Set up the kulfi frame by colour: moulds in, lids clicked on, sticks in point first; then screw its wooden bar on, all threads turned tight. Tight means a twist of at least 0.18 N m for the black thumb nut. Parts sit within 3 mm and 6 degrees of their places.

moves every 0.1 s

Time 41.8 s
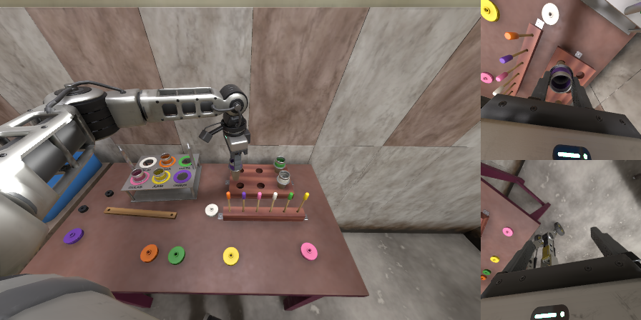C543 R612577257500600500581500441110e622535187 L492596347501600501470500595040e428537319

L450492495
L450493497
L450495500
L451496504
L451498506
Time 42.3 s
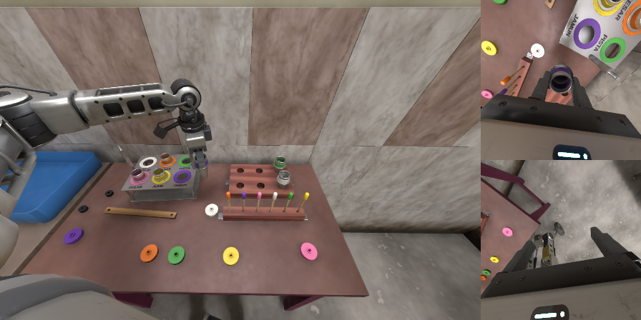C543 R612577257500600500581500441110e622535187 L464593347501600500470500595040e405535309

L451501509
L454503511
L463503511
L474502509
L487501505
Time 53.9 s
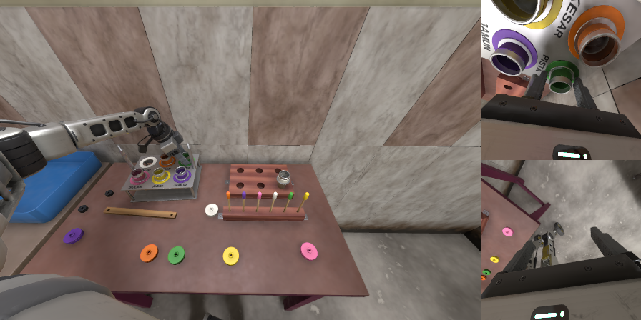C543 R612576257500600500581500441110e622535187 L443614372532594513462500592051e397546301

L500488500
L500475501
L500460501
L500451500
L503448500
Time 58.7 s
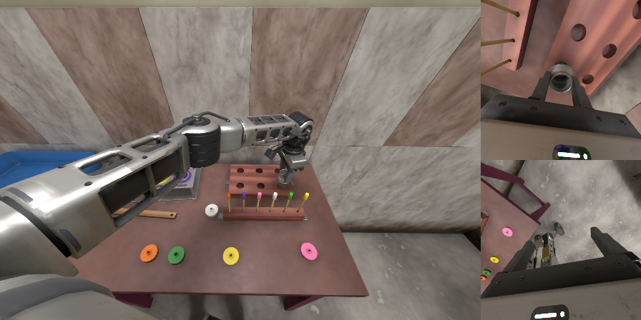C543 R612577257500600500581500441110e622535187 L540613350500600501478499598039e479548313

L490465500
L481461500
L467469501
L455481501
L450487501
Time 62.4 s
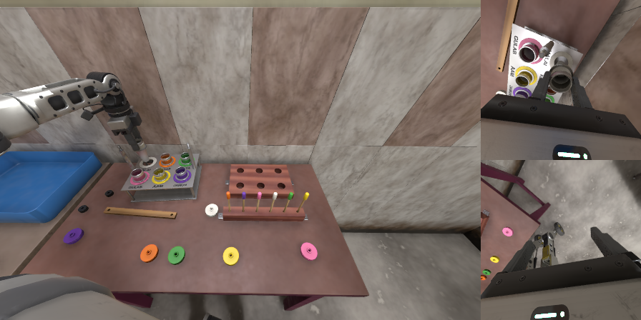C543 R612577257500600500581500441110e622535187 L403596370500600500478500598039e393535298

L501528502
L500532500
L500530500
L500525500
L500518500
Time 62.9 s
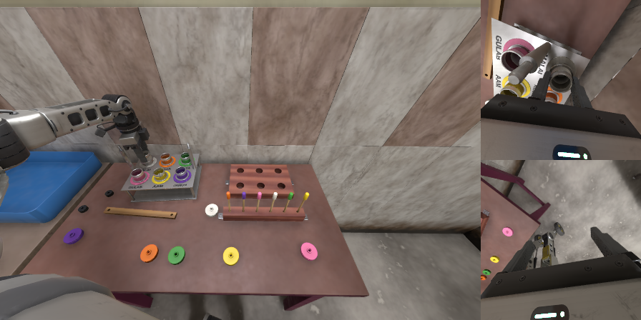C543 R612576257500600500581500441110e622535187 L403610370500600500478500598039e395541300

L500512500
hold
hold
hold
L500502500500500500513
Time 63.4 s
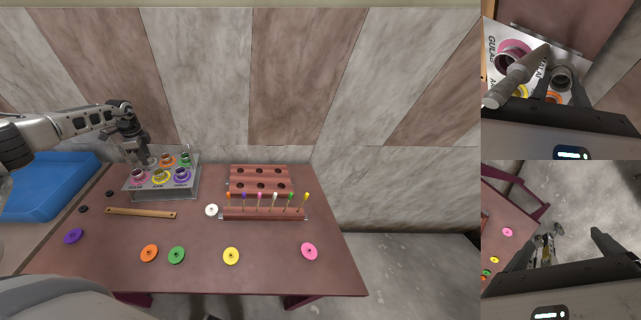C543 R612577257500600500581500441110e622535187 L403614370500600500478500598044e396542300

hold
hold
hold
L500493499
L499482499
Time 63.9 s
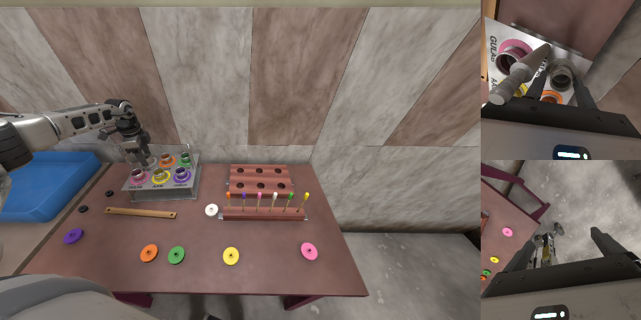C543 R612577257500600500581500441110e622535187 L403612370500600500478500598052e395542300

L504471497500500500497
L513464492
L525469485500500500497
L536484477
L542495473499500500497
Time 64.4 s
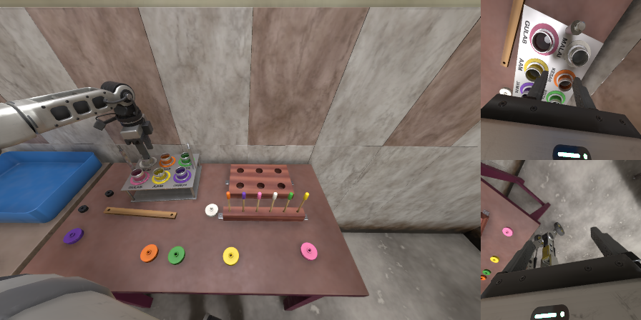C543 R612577257500600500581500441110e622535187 L416599362500600501478499598045e390537295

L543500472
L543501472499500500497
L544501472e502497503
L544504472500500499497
L544507473
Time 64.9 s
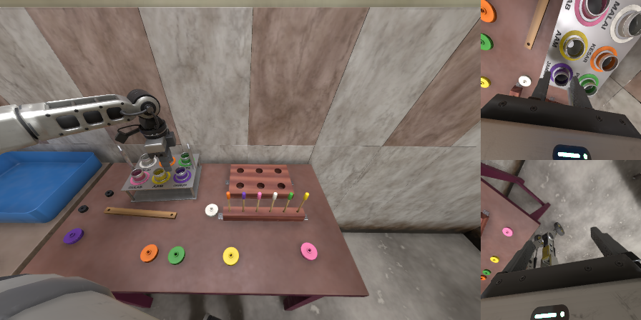C543 R612577257500600500581500441110e622535187 L438599348500600501478499598039e390536295

L542513474
L541518475
L539523475499500500495
L536528476
L533533479
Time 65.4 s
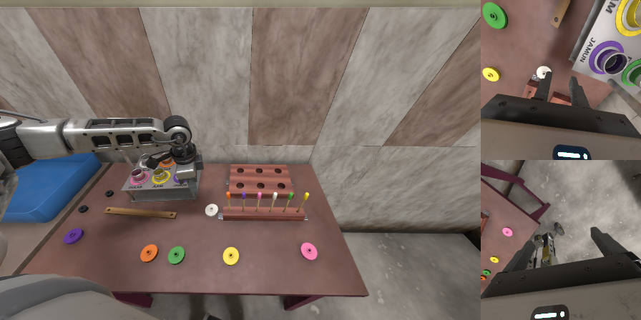C543 R612577257500600500581500441110e622535187 L462612333499600500478500598034e397541302

L531536481
L526532483
L520525487e515512508
L512516492500500499497e510506505
L505507497
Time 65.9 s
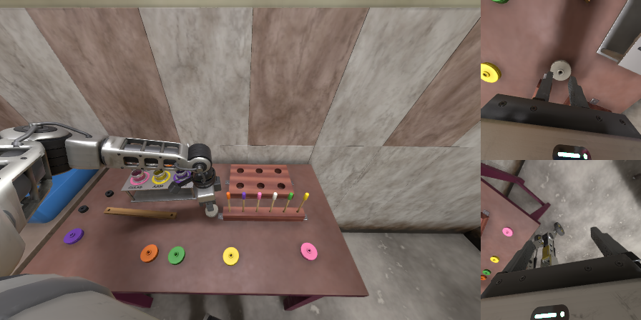C543 R612577257500600500581500441110e622535187 L473626326500600500478500598031e407549307

hold
hold
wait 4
L500508500
L500516500501501501500
L500518500
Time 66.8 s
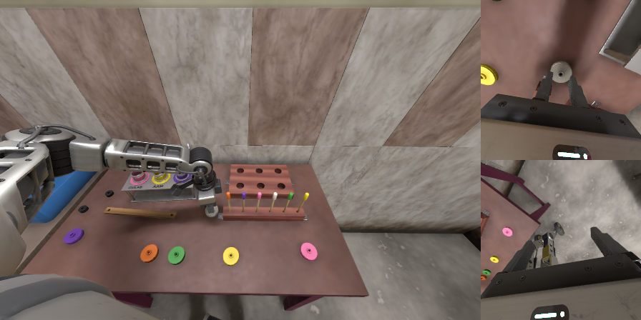C543 R612577257500600500581500441110e622535187 L473630326500600500479500598031e408551308

L500516501500500500500
L500510500
L499504500
hold
L499502500500500500475
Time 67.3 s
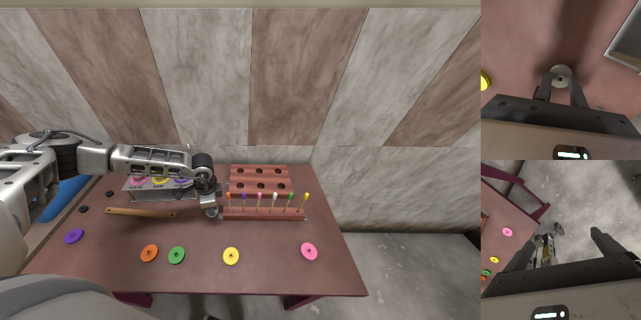C543 R612577257500600500581500441110e622535187 L473634326500600500479500598031e408553308

hold
hold
hold
hold
hold
L498490500
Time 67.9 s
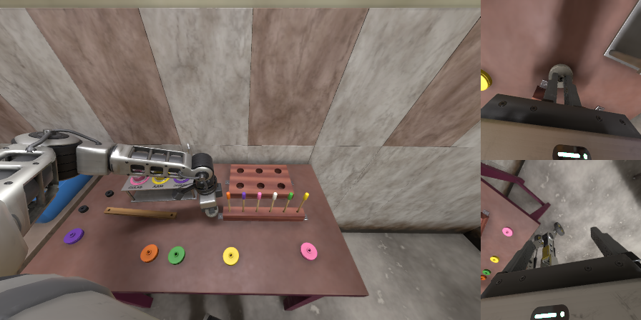C543 R612577257500600500581500441110e622535187 L473634326500600500479500598013e408553308

L497477501
L493463505
L485456509
L476456513
L470461517
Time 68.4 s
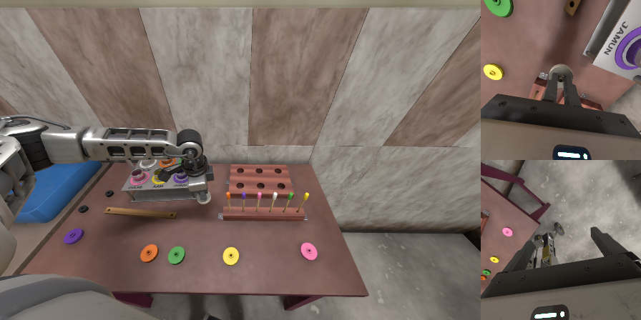C543 R612577257500600500581500441110e622535187 L466614330500600500479500598013e400544304

L466467520
L462471522
L458478523
L457484524
L456490526
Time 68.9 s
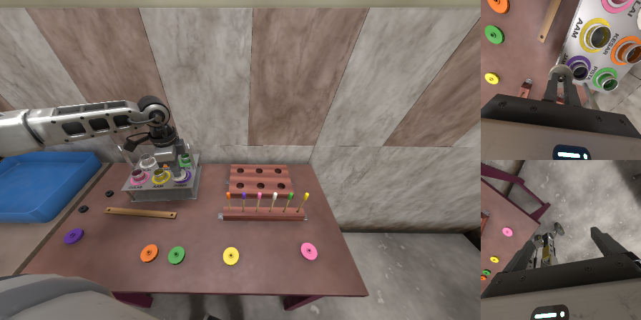C543 R612577257500600500581500441110e622535187 L447601340500600500479500598013e390537295

L455496526
L454500526e493495492
L454501526
L454501527
L454502527
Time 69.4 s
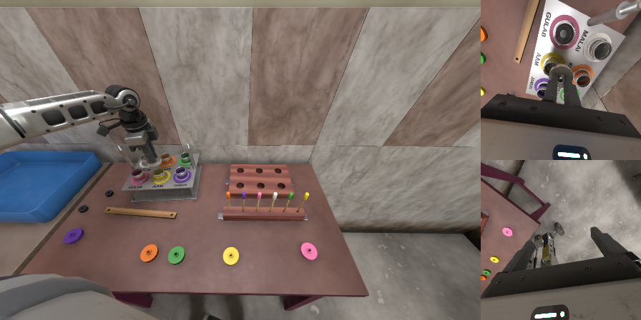C543 R612577257500600500581500441110e622535187 L419599356500600500479500598013e388536292

L455502526
L457502525
L464502521
L475502515
L487501508
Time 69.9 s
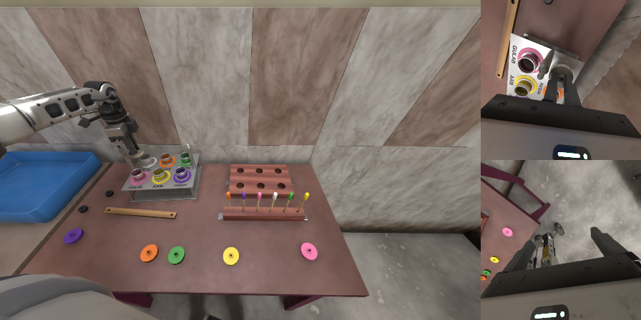C543 R612577257500600500581500441110e622535187 L398600368500600500479500598013e392537297

L496500503
hold
hold
hold
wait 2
L509504502
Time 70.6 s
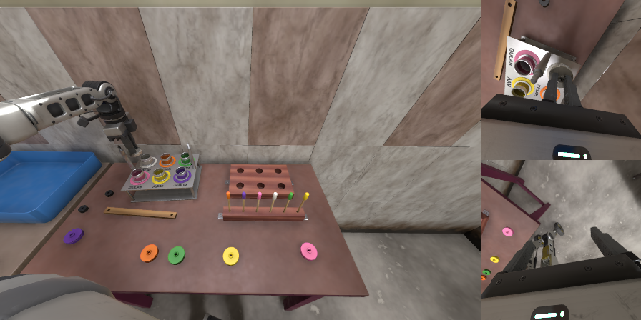C543 R612577257500600500581500441110e622535187 L397600369500600500479500598013e392537297

L517509504
L517513504
L511514502
L505511501
L502508500
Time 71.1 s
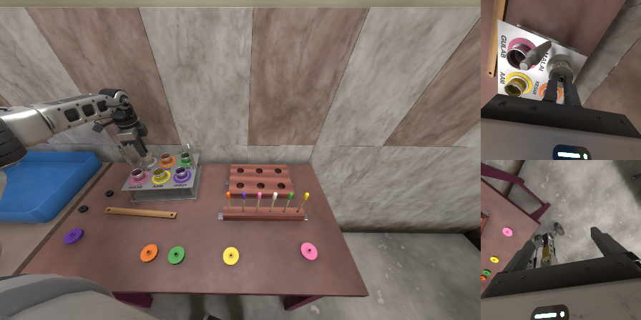C543 R612577257500600500581500441110e622535187 L403606370500600500479500598013e395539300

L500508500
L500508500
L500508500
L500512500
L500515500
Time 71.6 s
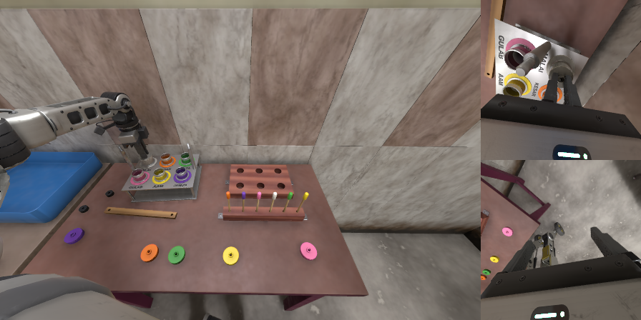C542 R612577257500600501581500441110e622536188 L403608371500600501479499598013e395540301

L500519500
L500521500
L500523500
L500524500499500500500
L500522500
L500512500
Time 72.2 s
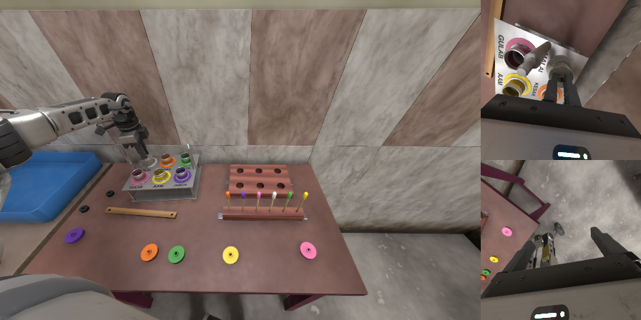C542 R612577258500600501581501441110e622536188 L403608372500600501478499598013e395541302

L500502500
L500498500
L501495500
L501495500
hold
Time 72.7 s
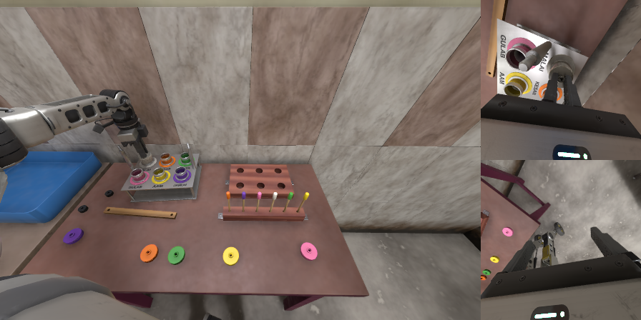C543 R612576257500600500581500441110e622535187 L403607370500600500479500598013e395540300

L500499501
hold
hold
hold
hold
L500503500
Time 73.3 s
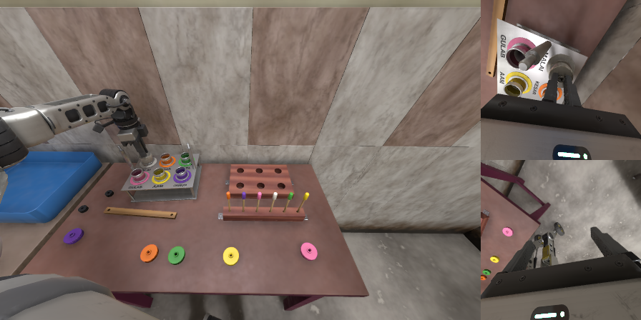C543 R612577257500600500581500441110e622535187 L403606370500600500479500598013e395540300

L500506500500500500515
L500505500
hold
hold
L500499499
L500489498
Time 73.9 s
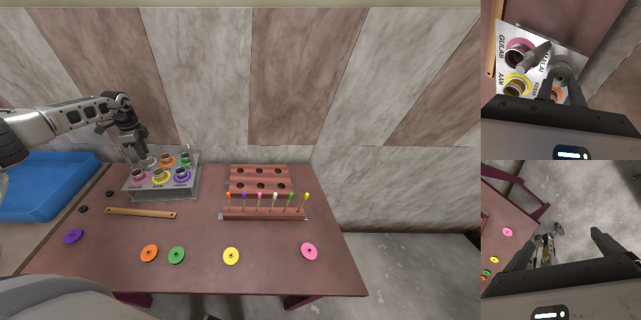C543 R612577257500600500581500441110e622535187 L403607370500600500479500598028e395540300

L501478495
L507477480500503500500e483488483
L513485463500505500500e474489470
L515498453500506500500e474494467
L517509450500506500500
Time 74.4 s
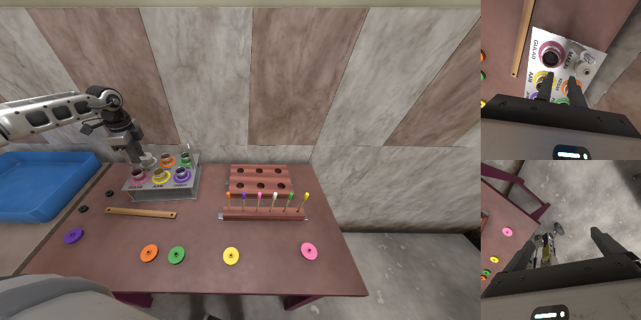C543 R612577257500600500581500441110e622535187 L409600354500600501486499599028e385535288

L517515450499506500500
L517516450499506500500
L517517450499506499500
L517518450499506499503
L517519451500506500500
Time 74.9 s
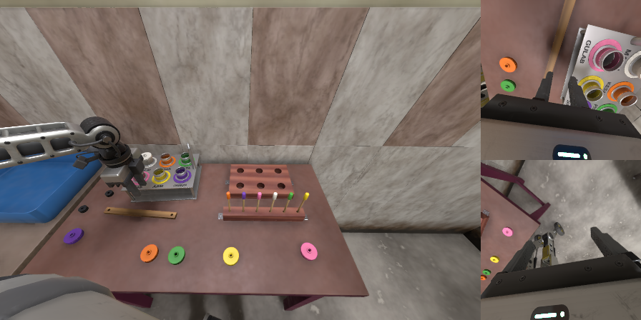C543 R612577257500600500581500441110e622535187 L419609326500600500497500600031e377534272

L516520452500506500500
L516522453499506500500
L516523454499506500500
L516523454500506499500
L515522455500506499500
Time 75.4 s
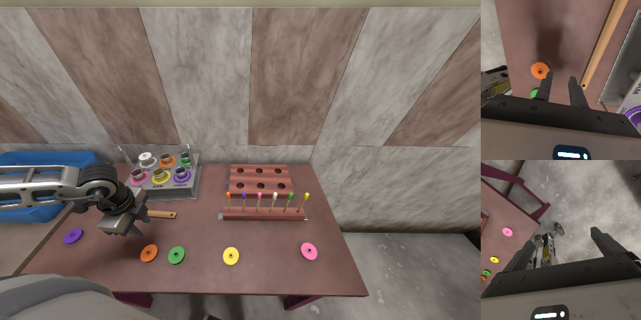C543 R612577257500600500581500441110e622535187 L427620303500600501508499600031e375533265

L513518463499504500500
L510513474499503500500
L505507486
hold
L500500500500500500500
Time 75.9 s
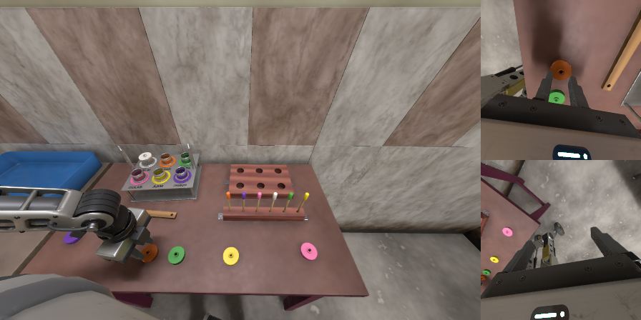C543 R612577257500600500581500441110e622535187 L431626290500600500513500599031e375533266

hold
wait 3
L499508500
L499516500
L499518499
L499516500
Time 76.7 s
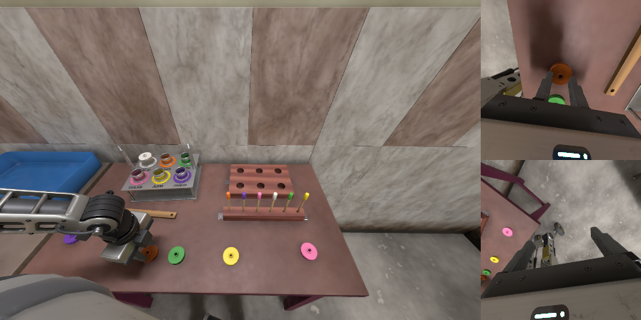C543 R612577257500600500581500441110e622535187 L431631290500600500513500599031e376535269

L500510500
hold
hold
L500502500500500500476
hold
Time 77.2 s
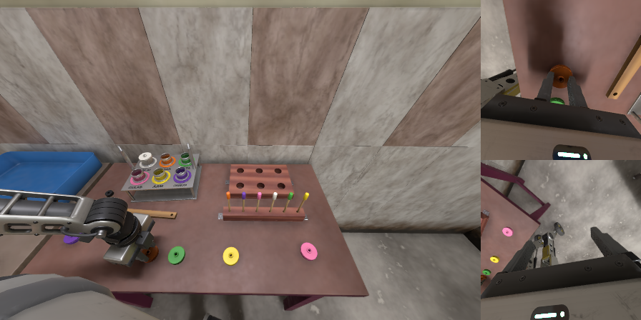C543 R612577257500600500581500441110e622535187 L431634290500600500513500599015e376536270

hold
hold
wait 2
L500492501
L500480503
L498468511
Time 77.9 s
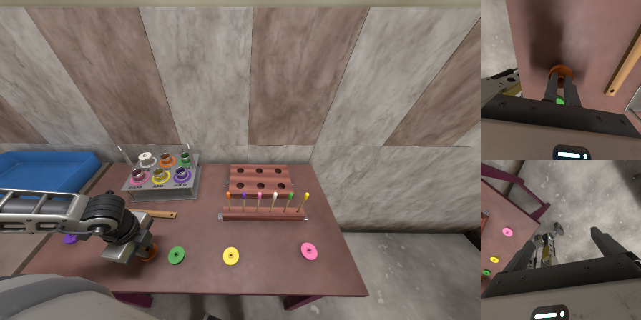C543 R612577257500600500581500441110e622535187 L431629291500600500513500599013e375535268

L496463520
L494467530
L493473538
L493476543
L493477543
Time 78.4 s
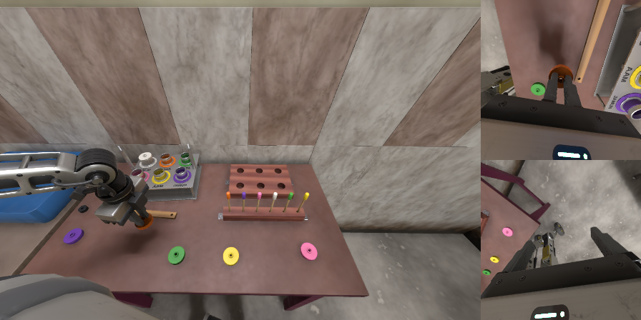C543 R612577257500600500581500441110e622535187 L428614306500600500513500599013e375532266

L493479544
L492481545
L492484546
L492487546
Re501500500 L492490547e513501527
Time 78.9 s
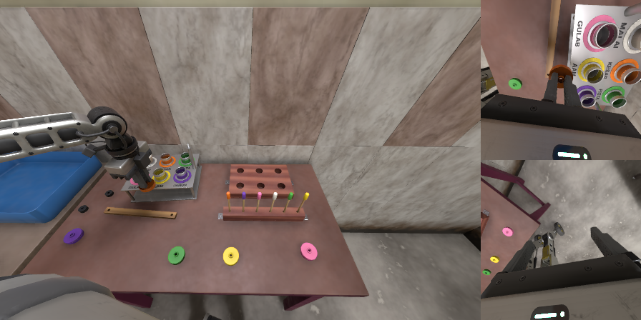C543 R612577257500600500581500441110e622535187 L423602333500600500513500599013e379535278

L491492547e514500528
L491495548e517501529
L491498548
L491500548
L492501546
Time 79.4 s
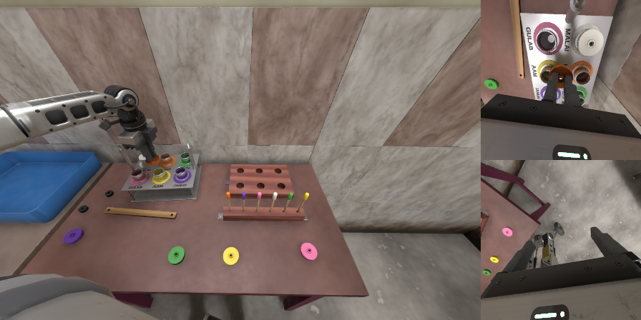C543 R612577257500600500581500441110e622536187 L418600360500600499513501599013e390536295

L494501537
L495501526
L496501514
hold
L500500501
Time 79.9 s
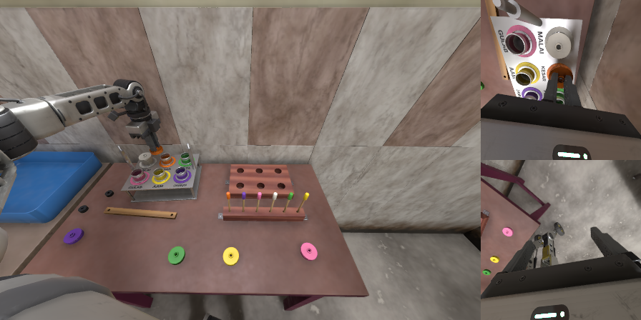C543 R612577257500600500581500441110e622536187 L416600372500600500513500599013e398538303

L500500500
hold
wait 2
L509504498
L517509497
L516512498
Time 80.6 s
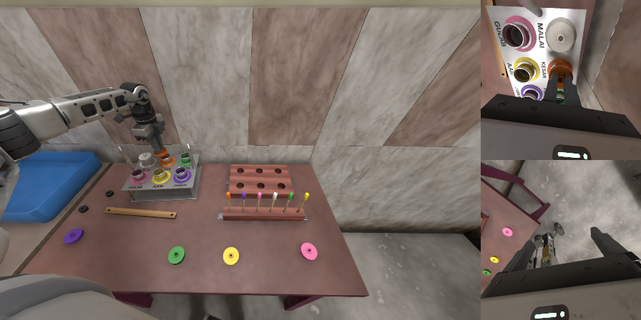C543 R612577257500600500581500441110e622536187 L420602372500600500513500599013e398538303

L511513499
L506512499
L502509499
L500507500
L500507500
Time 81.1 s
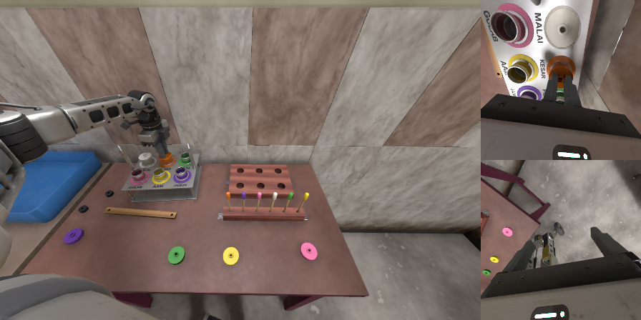C543 R612577257500600500581500441110e622536187 L423608371500600500513500599013e400540304

L500508500
L500512500
L499515500
L499518500
L499520500
